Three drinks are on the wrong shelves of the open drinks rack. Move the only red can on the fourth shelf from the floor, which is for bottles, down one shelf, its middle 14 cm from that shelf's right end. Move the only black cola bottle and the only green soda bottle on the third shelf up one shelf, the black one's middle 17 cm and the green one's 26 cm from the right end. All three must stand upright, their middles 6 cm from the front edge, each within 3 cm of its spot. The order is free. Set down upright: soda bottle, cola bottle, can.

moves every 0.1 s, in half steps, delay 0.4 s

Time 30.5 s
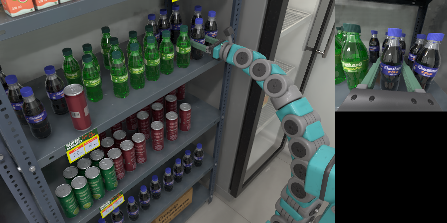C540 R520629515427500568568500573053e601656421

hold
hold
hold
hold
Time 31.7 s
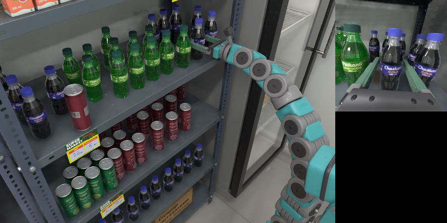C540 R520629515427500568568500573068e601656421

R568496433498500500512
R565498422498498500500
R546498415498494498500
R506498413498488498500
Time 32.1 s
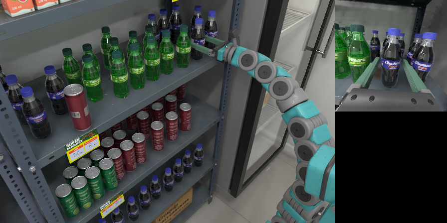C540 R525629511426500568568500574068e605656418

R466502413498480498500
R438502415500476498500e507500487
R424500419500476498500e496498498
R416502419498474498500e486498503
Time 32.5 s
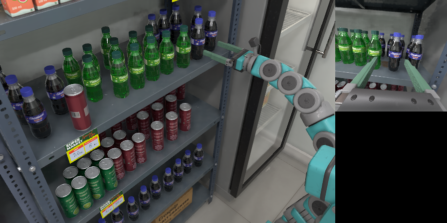C540 R536629490424499564564500576080e619656399

R416502419500474500500
R418500419500474500500
R418500419500472500500
R418500419500472500500
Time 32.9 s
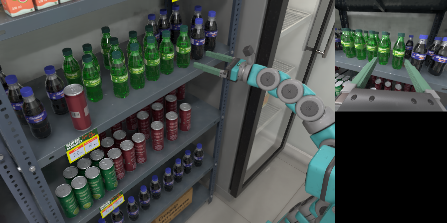C540 R520629471413500550550500587080e619656397

R420500417500474500500
R420500417500474500500
R420502417500474500500
R420502419500472500500
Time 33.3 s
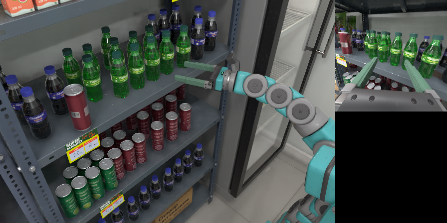C540 R502630453406500533533500594080e613656398

R420502417500472502500
R420500417500474502500
R420500419500474502500
R415502432500478502500
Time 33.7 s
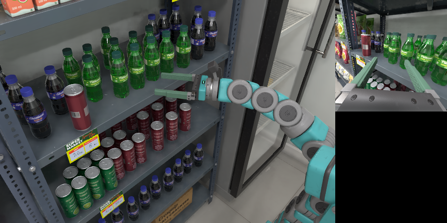C540 R487630437402501517517500598080e606655398

R415502446500482502500
R428500464500488502500
R450498485
R476498496
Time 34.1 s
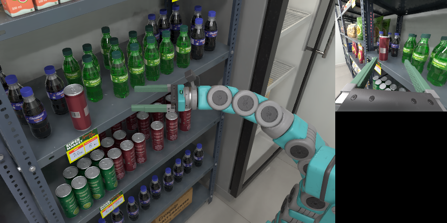C540 R467630417400501497497500600080e590655402

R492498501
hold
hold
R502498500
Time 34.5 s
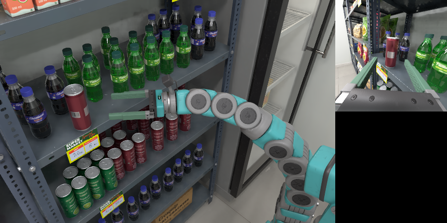C540 R455630412400501492492500600080e579656403

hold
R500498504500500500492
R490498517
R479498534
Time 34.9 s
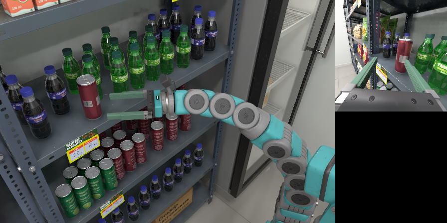C540 R455630412400500492492500600080e578657403

R464498546
R452500547
R439502532
R439498516
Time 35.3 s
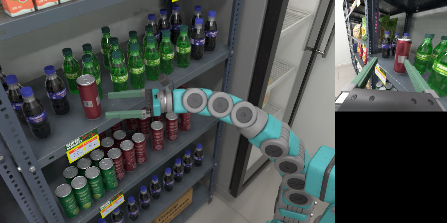C540 R453630414400500492492500600074e577657405

R444498503
R458498498
R478498496
hold
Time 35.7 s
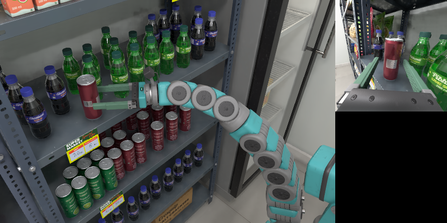C540 R441630423400501492492500600072e564660412

R504494498
R502496498500500500460
R502498500500500500460
R502498500500500500460
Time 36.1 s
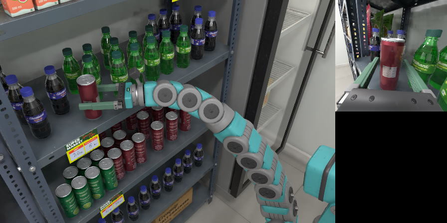C540 R433631423400500492492500600072e553664415

hold
hold
R504498500500500502460
R504498500500500502460
